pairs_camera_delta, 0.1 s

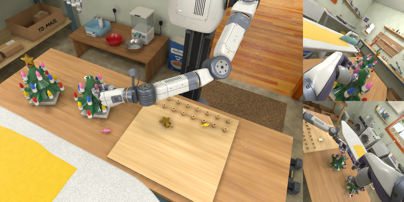R -295 -384 913, -3 68 74, 12 73 -67, 12, tips 15 28 124, 15 66 125, 7 44 75, -10 40 66, -21 39 60. L -225 -55 934, -65 -37 67, 74 -50 45, 5, tips 15 -33 124, 16 -62 125, 6 -45 63, -10 -43 56, -22 -42 51. Base. Camera 843, 0 -67 -74

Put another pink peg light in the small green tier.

R: position x=+13 y=+32 z=-37 rotation rx=+0.1 ry=-2.6 rz=+3.2 thumb thumb_x=+0 thumb_y=+1 thumb_z=+0 index index_x=+0 index_y=-1 index_z=+0 middle middle_x=+0 middle_y=+0 middle_z=+0 ring ring_x=+0 ring_y=+0 ring_z=-1 little little_x=+1 little_y=+0 little_z=-1 | L: position x=+31 y=+0 z=-28 rotation rx=-3.3 ry=+2.3 rz=-1.0 grip=+4 thumb thumb_x=+0 thumb_y=+3 thumb_z=+0 index index_x=+0 index_y=-1 index_z=+0 middle middle_x=+0 middle_y=+0 middle_z=+1 ring ring_x=+0 ring_y=+0 ring_z=+1 little little_x=+0 little_y=+1 little_z=+1 | base forward=+0 left=+0 turn_left=+0.0
